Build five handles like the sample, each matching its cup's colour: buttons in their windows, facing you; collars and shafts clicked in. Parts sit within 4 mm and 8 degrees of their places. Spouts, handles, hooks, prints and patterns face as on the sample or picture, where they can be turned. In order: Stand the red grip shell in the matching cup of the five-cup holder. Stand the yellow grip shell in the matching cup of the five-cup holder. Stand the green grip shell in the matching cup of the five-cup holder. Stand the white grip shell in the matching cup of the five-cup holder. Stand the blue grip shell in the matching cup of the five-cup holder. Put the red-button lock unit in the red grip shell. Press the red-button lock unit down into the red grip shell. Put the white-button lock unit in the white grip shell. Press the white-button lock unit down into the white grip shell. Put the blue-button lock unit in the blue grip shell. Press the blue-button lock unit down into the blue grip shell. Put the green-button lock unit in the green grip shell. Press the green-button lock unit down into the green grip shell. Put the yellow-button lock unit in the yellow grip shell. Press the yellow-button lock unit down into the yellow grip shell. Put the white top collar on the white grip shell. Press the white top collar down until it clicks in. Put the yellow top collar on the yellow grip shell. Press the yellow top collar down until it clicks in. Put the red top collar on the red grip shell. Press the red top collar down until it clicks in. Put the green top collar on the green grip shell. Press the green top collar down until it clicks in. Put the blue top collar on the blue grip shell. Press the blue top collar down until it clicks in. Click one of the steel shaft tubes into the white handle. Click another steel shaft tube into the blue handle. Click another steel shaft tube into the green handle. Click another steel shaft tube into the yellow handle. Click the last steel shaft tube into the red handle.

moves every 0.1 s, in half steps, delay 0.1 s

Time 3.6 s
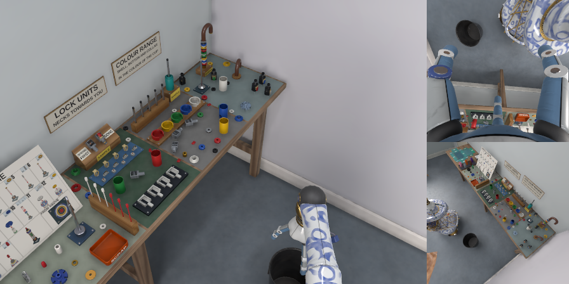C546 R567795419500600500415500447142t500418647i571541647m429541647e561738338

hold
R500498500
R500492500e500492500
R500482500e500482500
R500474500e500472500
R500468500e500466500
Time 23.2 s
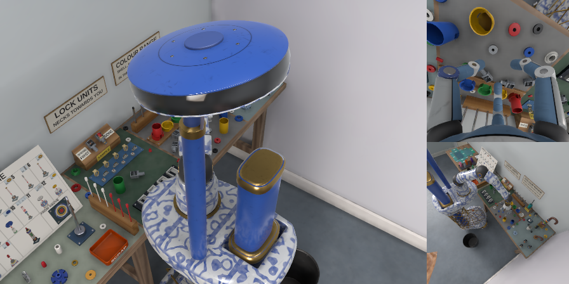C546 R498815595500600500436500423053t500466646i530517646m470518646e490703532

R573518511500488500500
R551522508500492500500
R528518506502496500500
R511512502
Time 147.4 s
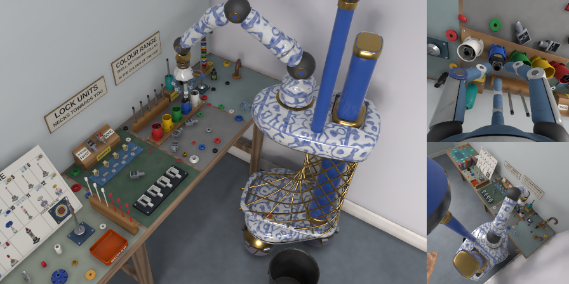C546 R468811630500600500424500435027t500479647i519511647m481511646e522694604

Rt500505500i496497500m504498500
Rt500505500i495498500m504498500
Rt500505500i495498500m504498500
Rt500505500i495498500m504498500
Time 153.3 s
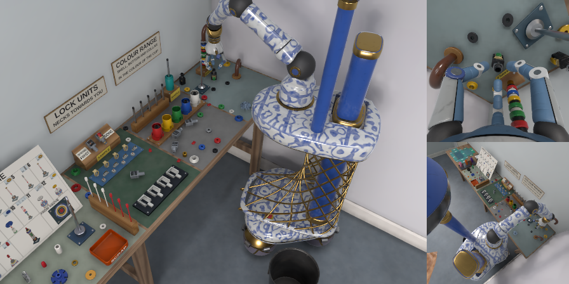C546 R502822696500600500405500533036t500474647i522513647m477513647e527708638

R498532509500510500500
R499534502
R500528500
R500518502
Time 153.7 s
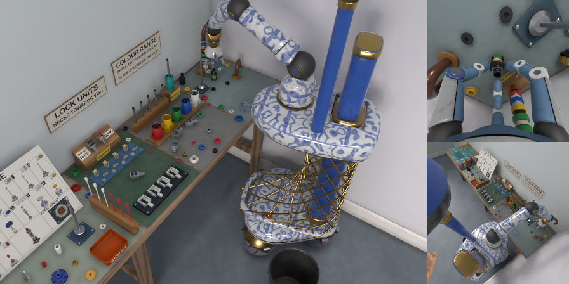C546 R501829697500600500407500537036t500474647i522513647m477513647e526713640

R500510500500502500500
hold
hold
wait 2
Rt500506500i495497500m505497500
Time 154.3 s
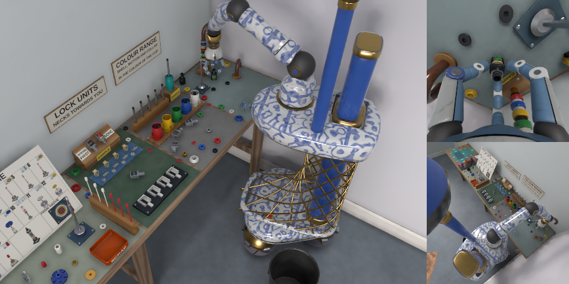C546 R501830697500600500407500538036t500474647i522513647m477513647e525714641

Rt500512500i490494500m510494500
Rt500511500i490494500m510494500
Rt500504498i495497498m505497498
Rt500502500i498499500m502499500
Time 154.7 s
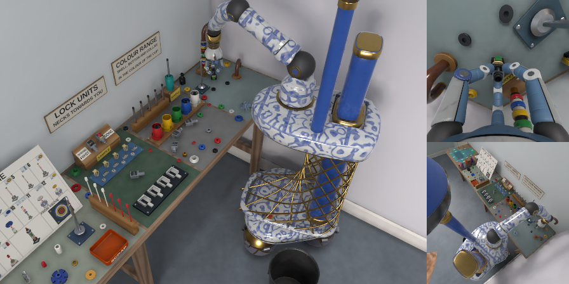C546 R501830697500600500407500538015t500485647i514508647m486508647e525714641

Rt500503499i498499499m502499499
Rt500506498i493496497m507496497
hold
R500496500t500506497i492495496m508495496
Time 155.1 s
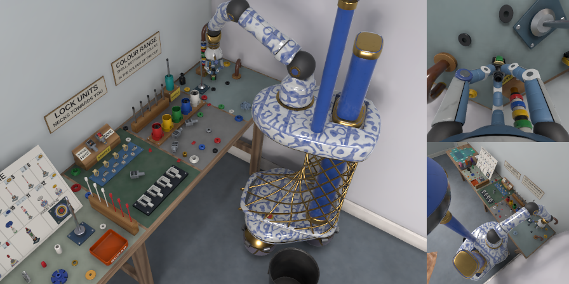C546 R501830697500600500407500538012t500487646i512507646m487507646e525714641

R500492500t500505498
R501480498500498500500m508496496
R501462496
R503448479500494500500t500506497e505458470
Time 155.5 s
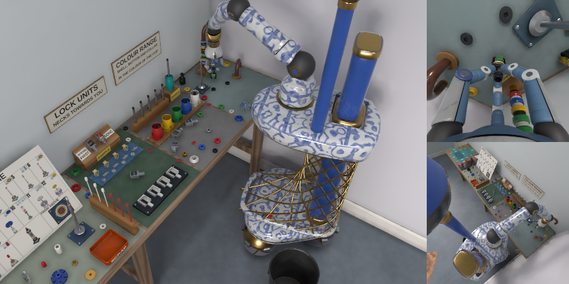C546 R501826696500600500407500537011t500487646i512507646m487507646e526711639

R505440453500488500500i492496496m509496496
R507444426500482500500
R509454409500478500500t500507497i490495495m511495495
R507466400500476498500i490494495
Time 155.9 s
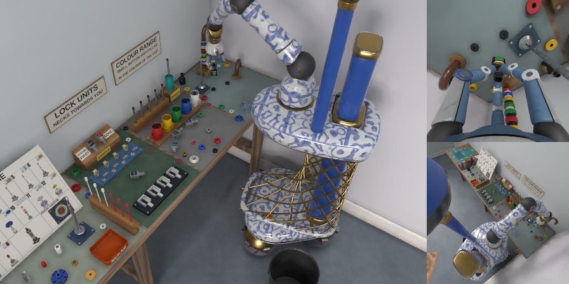C546 R503815685499600500404499527011t500487646i512507646m487507646e528700632

R502476397500474498500m511495494
R493482395498474499500
R487486396498472499500
R477490396500470498500
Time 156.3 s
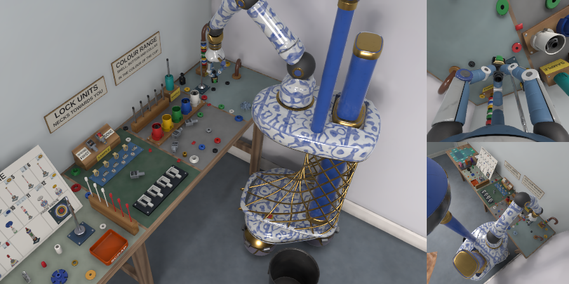C546 R502810663500600500400500508011t500487646i512506646m488507646e532688619

R466492399500470498500
R453492406498472500500e494492448
R442490413498470500500
R433492419500470500500
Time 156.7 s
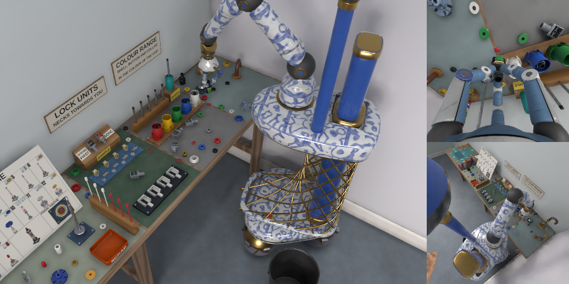C546 R492808639500600500402500483010t500487646i512506646m488507646e532684604

R425494426500472500500
R418494433498472500500
R416494440498474500500
R418496448498476500500
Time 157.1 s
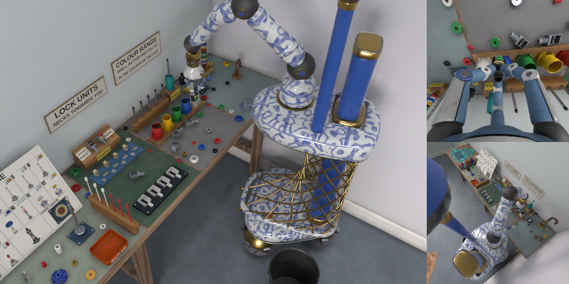C546 R477807626500600500406500465010t500487646i512506646m488507646e528687599

R421500455500478500500
R434504464500482502500
R450506473499486502500
R470506485499492502500
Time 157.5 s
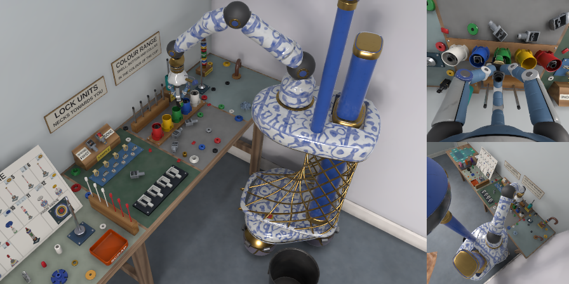C546 R461807617500600500413501451010t500487646i512506646m488507646e521694595

R486504493500496502500
R495502497
hold
hold
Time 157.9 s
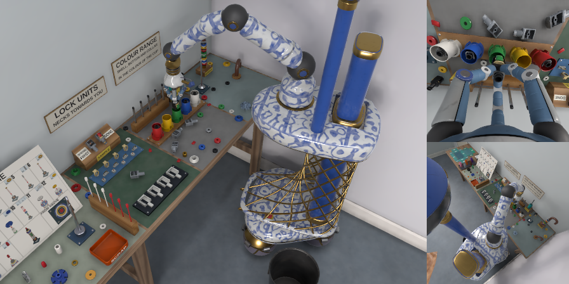C546 R458808615500600500414500448010t500487646i512506646m488507646e519696594

hold
Ri489495495
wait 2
R503502503500494500500
R504506507500488502500
